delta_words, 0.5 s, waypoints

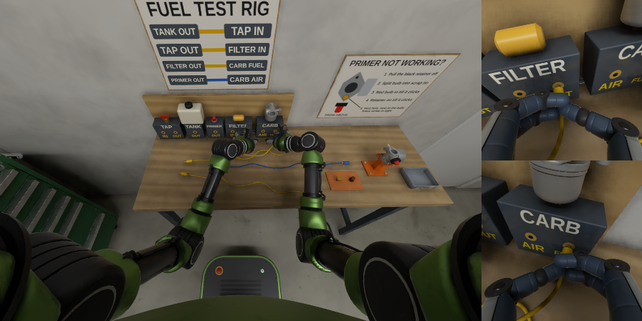R 166 646 579, -13 56 82, 94 -19 28, 0, tips 0 -5 128, 12 0 128, -12 10 132. L 22 645 576, 5 50 86, 96 21 -18, 0, tips 0 5 128, 12 0 128, -12 -10 132. Base. Head 0 56. Camera 1558, 0 83 56, 100 0 0

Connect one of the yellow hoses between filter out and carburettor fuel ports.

R away 9 tipaway 0t500517486i500491494m500482489 L right 1 away 9 tipaway 0t500483486i500510493m500518488 B500500500
